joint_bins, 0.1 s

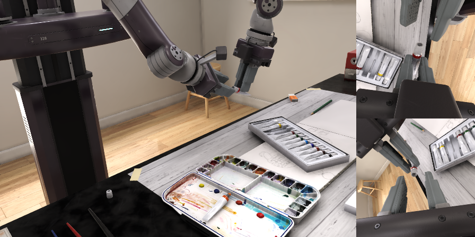R joints -38 50 62 36 105 47 76, 399 271 171, -2 88 -48, 77 -30 -57, 33. L joints 27 46 29 77 8 44 -127, 399 340 155, -21 -22 -95, -98 7 20, 14. Torso joints 794. Camera 960 -343 427, -72 57 -38, 64 76 -7

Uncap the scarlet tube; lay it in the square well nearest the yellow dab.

128 128 128 128 128 128 128 90 128 128 128 128 128 128 128 32 128
